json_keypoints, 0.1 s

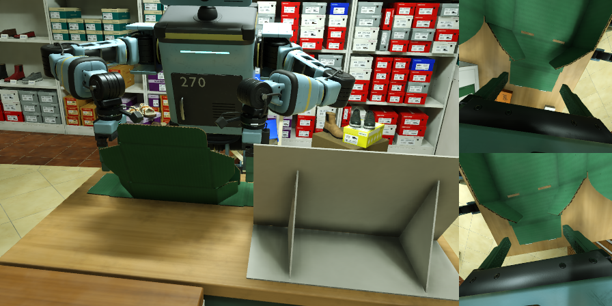R 520 -197 82, 0 0 -100, 100 0 0, 106. L 526 193 80, 0 0 -100, -100 1 0, 106. Base. Camera 1448 227 494, -92 -9 -37, -11 99 2
{"right": {"points": [520.0, -196.3, 201.9, 457.3, -196.7, 81.7, 583.5, -196.8, 82.1]}, "left": {"points": [525.8, 192.9, 200.4, 463.1, 193.6, 80.4, 588.7, 192.5, 80.5]}, "base": [0.0, 0.0, 0.000]}

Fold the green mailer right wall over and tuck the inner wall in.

{"right": {"points": [522.2, -195.5, 174.9, 459.4, -195.9, 54.7, 585.6, -196.0, 55.1]}, "left": {"points": [527.5, 191.7, 188.4, 465.0, 192.4, 68.3, 590.6, 191.2, 68.5]}}
